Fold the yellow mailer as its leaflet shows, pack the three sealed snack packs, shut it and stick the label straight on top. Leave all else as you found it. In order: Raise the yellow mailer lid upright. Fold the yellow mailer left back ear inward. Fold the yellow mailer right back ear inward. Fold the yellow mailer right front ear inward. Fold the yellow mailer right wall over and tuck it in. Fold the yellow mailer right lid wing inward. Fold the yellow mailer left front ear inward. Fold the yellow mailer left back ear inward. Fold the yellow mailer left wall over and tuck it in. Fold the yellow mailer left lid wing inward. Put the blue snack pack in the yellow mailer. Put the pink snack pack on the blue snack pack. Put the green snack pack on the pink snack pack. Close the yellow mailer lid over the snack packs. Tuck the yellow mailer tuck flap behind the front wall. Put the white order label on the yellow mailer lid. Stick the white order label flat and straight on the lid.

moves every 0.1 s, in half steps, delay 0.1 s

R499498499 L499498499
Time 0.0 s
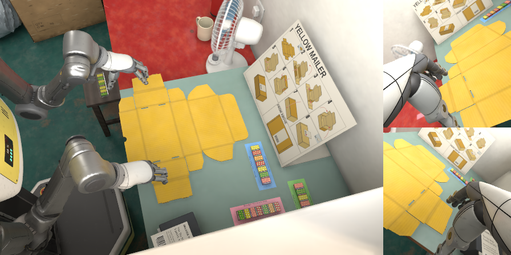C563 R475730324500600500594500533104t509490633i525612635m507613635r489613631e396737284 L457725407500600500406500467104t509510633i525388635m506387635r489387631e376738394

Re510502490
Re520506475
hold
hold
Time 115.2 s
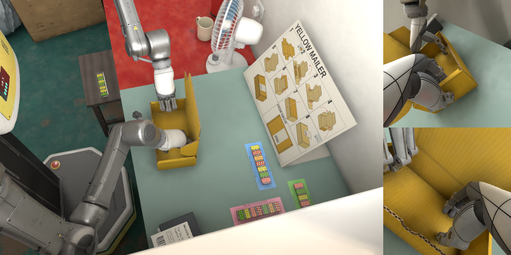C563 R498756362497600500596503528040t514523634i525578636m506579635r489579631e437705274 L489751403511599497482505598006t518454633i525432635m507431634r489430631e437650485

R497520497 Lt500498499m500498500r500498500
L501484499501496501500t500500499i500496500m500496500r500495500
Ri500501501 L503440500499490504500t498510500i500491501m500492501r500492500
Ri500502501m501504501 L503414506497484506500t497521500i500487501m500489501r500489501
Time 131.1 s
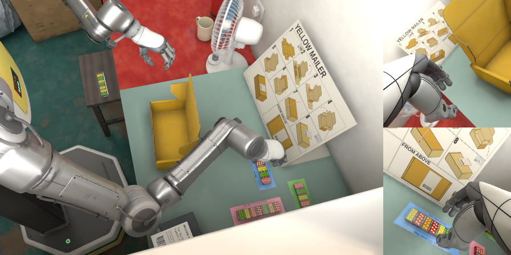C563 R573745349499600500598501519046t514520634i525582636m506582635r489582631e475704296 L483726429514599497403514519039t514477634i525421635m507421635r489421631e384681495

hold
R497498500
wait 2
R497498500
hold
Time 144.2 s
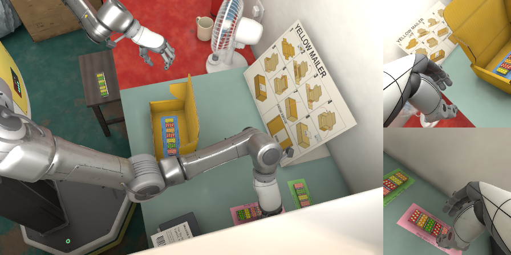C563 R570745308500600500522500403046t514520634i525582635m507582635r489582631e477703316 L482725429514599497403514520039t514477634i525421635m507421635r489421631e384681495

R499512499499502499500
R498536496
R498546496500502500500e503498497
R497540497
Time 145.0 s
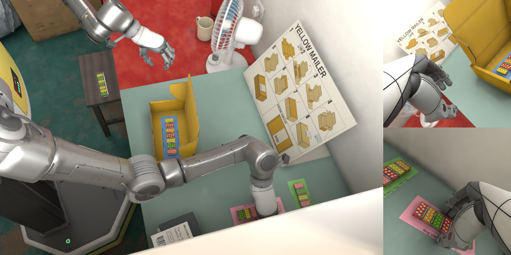C563 R570757307500600500521500402046t514520634i525582635m507582635r489582631e477703316 L483725429514599497403514519039t514477634i525421635m507421635r489421631e384681495

hold
Rt500501500i500498500m500499500r500499500
Rt501505500i500495500m500496500r500496500
hold
Rt500499500i500495500r500496500
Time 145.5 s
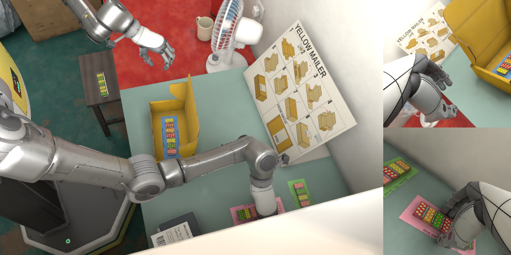C563 R570757307500600499521500402043t514521634i525579635m507580635r489580631e477703316 L482725429514599497403514520039t514477634i525421635m507421635r489421631e384681495

Rt500499500i500499500m500496501r500496500
Rm500496501r500496500
Rm500496501r500496500
Ri500501500m500495500r500496500
Rm500495500r500496500
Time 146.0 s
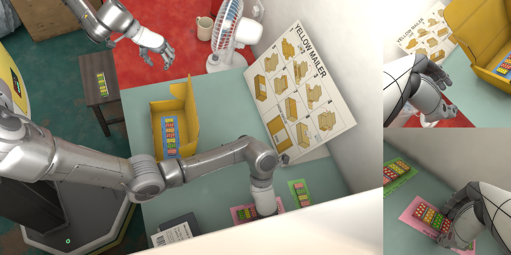C563 R570757307500600499521499402041t514520634i525578636m507575635r489574631e477703316 L482725429514599497403514520039t514477634i525421635m507421635r489421631e384681495

Rm500495500r500496500
Rm500498500r500501500
Rt501508499i499496499m499500500r499500500
Rt501511499i499495499
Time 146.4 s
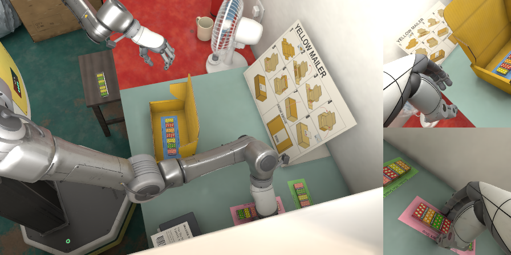C563 R570757307500600499521499402040t513519634i525579636m507571635r489571631e477703316 L482725429514599497403514520039t514477634i525421635m507421635r489421631e384681495

R497494500t501510498m500499499
R497480500t501508499r501499500
R500444500t500506499i500497500m500495499
R497412500t500507499i500496500m500494499r501498499
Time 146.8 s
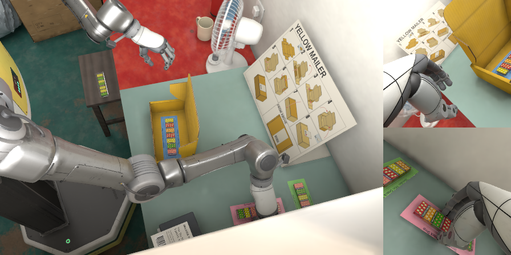C563 R570754308500600500521500402033t514525634i524575635m507573635r488572631e477703316 L483726429514599497403514519039t514477634i525421635m507421635r489421631e384681495

R497398500t500509499
R497404500t500511498i500496499m500494498
R499438499t501513498i500495499m500493498
Rt501514497i500494499
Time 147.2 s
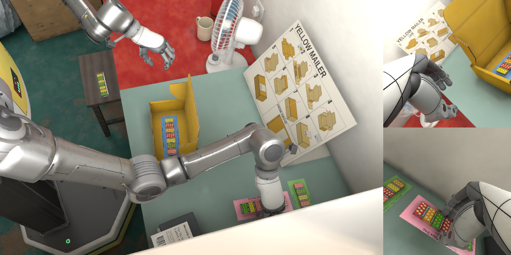C563 R570736308500600500521500402031t514525634i524573635m507572636r489572631e479702315 L482725429514599497403514519039t514477634i525421635m507421635r489421631e384681495

R499496499t501515497
Rt501514497
R491496497500498500500t501514497
R453496486499484499500t501514497
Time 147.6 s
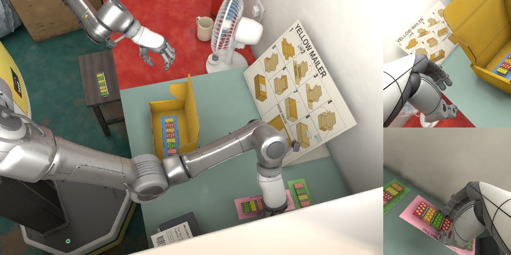C563 R570734308500600500521500402031t514525634i525572635m507572636r489572631e479701315 L483725429514599497403514519039t514477634i525421635m507421635r489421631e384681495

R411498475497470497500t501514497e413566444
R388498467496464499500t501514497e393570430
R386498468496462499500t501514497e388558429
R387500469496462499500t501514497
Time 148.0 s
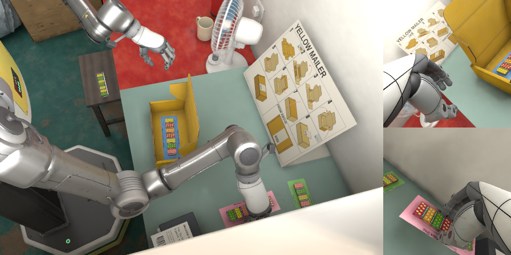C563 R555733303502600498538497408031t514525634i525572635m507572636r489572631e464713305 L482725429514599497403514520039t514477634i525421635m507421635r489421631e384681495

R388500470496462499500t501514497
R390500474496462499500t501514497
R389500484494462497500t501514497m499492497e381516431
R391498511490464493500t501514497
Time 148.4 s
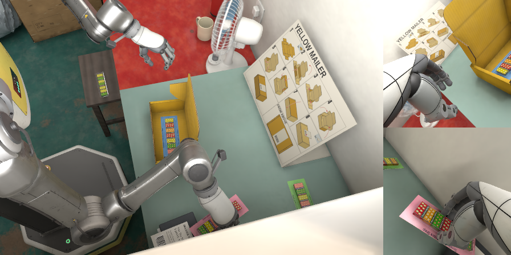C563 R531733296505600495563493422031t514525634i525572635m507572636r489572631e438721290 L483725429514599497403514520039t514477634i525421635m507421635r489421631e384681495

R395498539488468489500
R403498563488472486500
R410498577488474483500e409498489
R417500584491470486500e425494487
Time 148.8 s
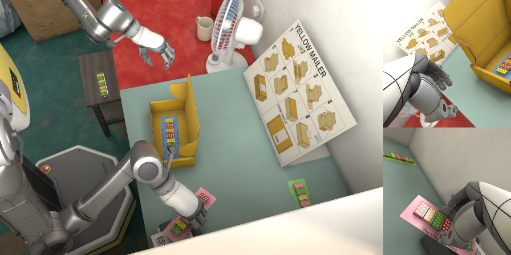C563 R510732303515598489578482441031t514525634i525572635m506571636r489572631e414723282 L482725429514599497403514520039t514477634i525421635m507421635r489421631e385681495

R423502586495466493500e437492488
R430502588499464499500e452492493
R436502593501462501500e466494496
R444504598503460503500e482498502
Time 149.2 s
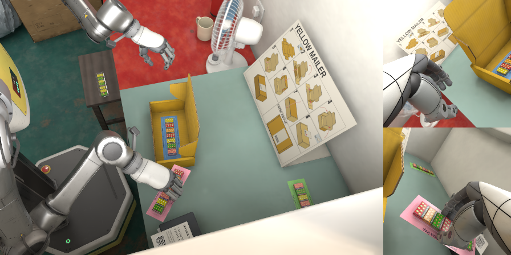C563 R494732321525596488588473462030t514525634i525572635m506571636r489572631e400721279 L482725429514599497403514520039t514477634i525421635m507421635r489421631e385681495

R457502602503462503500e501506514
R476502606503466506500e525514534
R493500611503468508500e551520550
R503498615502470510500e584518545
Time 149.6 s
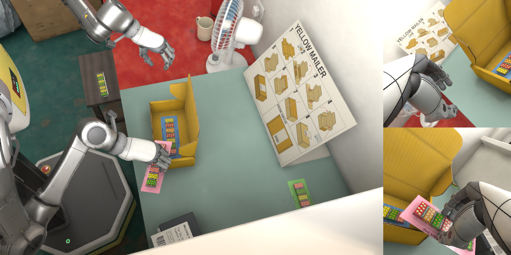C563 R485733343525597496596475486030t514525634i525572635m506571636r489572631e399722283 L482725429514599497403514519039t514477634i525421635m507421635r489421631e385681495

R507500613502470510500e590514550
R513506607502472513500e594508549
R516516597502474515500e595502545
R532542562499484521500t502514497i499494498m500493498r499500500e573498533
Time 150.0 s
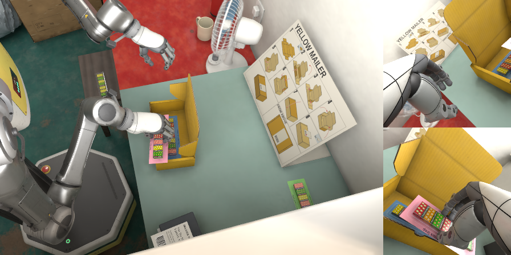C563 R486734367518598500598482507030t514525634i525572635m506571636r489572631e417725293 L483726430514599497403514519039t514477634i525421635m507421635r489421631e385681495

R542570528500494527500e545498522
R530572509499498521500e520498508
R513560501500498511500e506498497
R504540498
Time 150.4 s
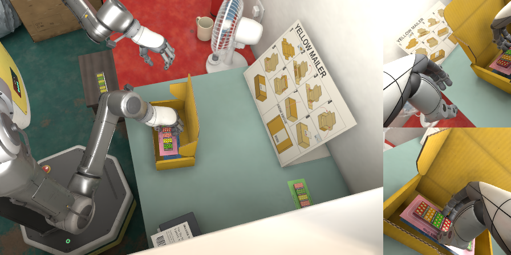C563 R492748376501600499599500514030t514525634i524572635m506571636r488572631e427725298 L483726430514599497403514519039t514477634i525421635m507421635r489421631e385681495

R501524499
R499510499
hold
R499500499t501514497m500492497r501499500
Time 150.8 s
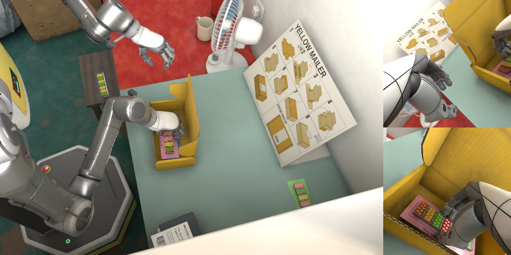C563 R492753376500600500599500515030t514525634i524572635m506571636r488572631e427725297 L482725430514599497403514519039t514477634i525421635m507421635r489421631e384681495

Rt501514497
Rt501514497
Rt501515497
Rt501507499i500497499m500496499
Rt500500499i500500501m500499500
Rt500499500i500501500m500501500r500501500
Ri500501500
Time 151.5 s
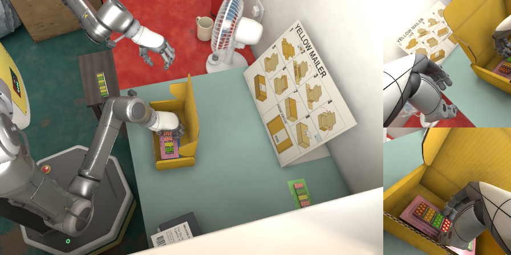C563 R492753376500600500599500515032t514523634i525572635m506571636r489571631e427725297 L482725430514599497403514519039t514477634i525421635m507421635r489421631e385681495

Rt500501500i500501499m500502500r500502500
Rt500499500i500502500r500502500
Rt499496500i500505500m500506500r500506500
Rt499494500i500507501m500511500r500508500
Rt499496500m500512499r500507500
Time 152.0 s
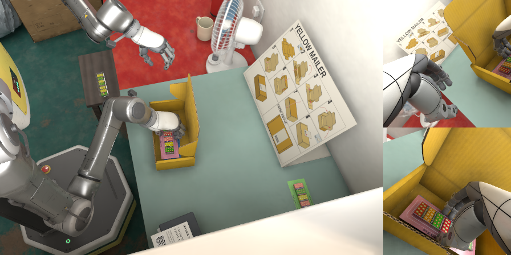C563 R492753376500600500599500515039t514520634i525576635m506575635r489576631e427725297 L482725430514599497403514519039t514477634i525421635m507421635r489421631e385681495

Rt500499500i500504500m500509499
Rt500502500m500503500r500502500
Rm500498501
Rm500496501
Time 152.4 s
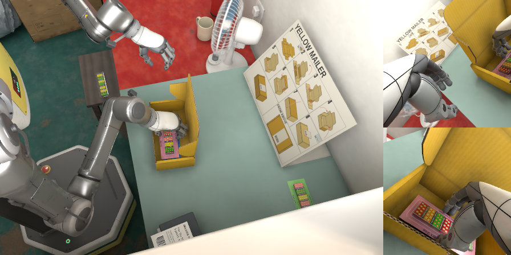C563 R492753376500600500599500515049t513519634i525581635m506586635r489582631e427725297 L482725430514599497403514519039t514477634i525421635m507421635r489421631e385681495

hold
R491474495
R477432487
R465412470500502500500e496502502
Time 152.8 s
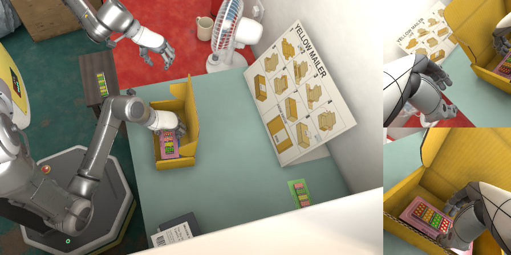C563 R491749375500600500599500515046t514520634i525582635m506582636r489582631e426725297 L483726430514599497403514519039t514477634i525421635m507421635r489421631e385681495

R457418446500506500500e487500485
R462442421500510500500
R475468400499518501500
R489488389499524501500
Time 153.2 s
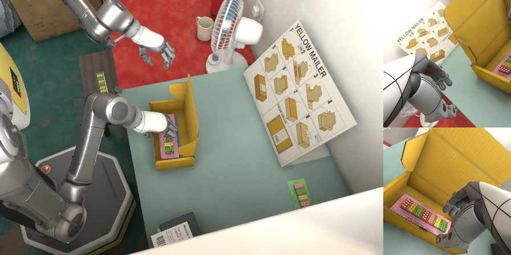C563 R484734362501600501600499509046t514520634i525582635m506582636r489582631e422725293 L482725430514599497403514520039t514477634i525421635m507421635r489421631e385681495

R501496387499526501500e462488438
R521496392497528500500e481486444
R547496402497530500500e504488463
R570496412499530499500e525494479
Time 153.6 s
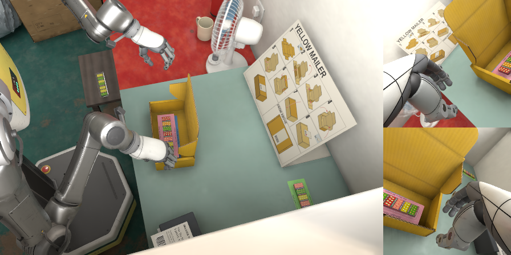C563 R486733339500600500599500489046t514520634i525582635m506582636r489582631e414722281 L482725429514599497403514519039t514477634i525421635m507421635r489421631e385681495

R585498423499528499500e542498493
R592498438499524499500e558498502
R602498455499520499500e573494510
R609498465499518499500e581492515
